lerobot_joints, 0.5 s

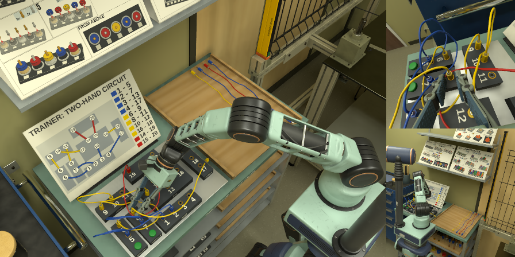R joints -47 56 -25 99 99 54 44, 477 439 65, 1 71 -71, 100 -2 0, 23. Torso joints 386. Base. Camera -25 697 1208, 42 -44 -80, -71 -71 1
{"j1.pos": -47.1, "j2.pos": 55.8, "j3.pos": -24.7, "j4.pos": 98.7, "j5.pos": 99.3, "j6.pos": 53.9, "j7.pos": 44.2, "grip.pos": 17, "t1.pos": 386.4, "forward.pos": 0.0, "left.pos": 0.0, "turn_left.pos": 0.0}

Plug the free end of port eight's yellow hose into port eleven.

{"j1.pos": -50.3, "j2.pos": 46.0, "j3.pos": -31.2, "j4.pos": 102.9, "j5.pos": 87.0, "j6.pos": 54.1, "j7.pos": 54.5, "grip.pos": 17, "t1.pos": 387.5, "forward.pos": 0.0, "left.pos": 0.1, "turn_left.pos": 0.0}
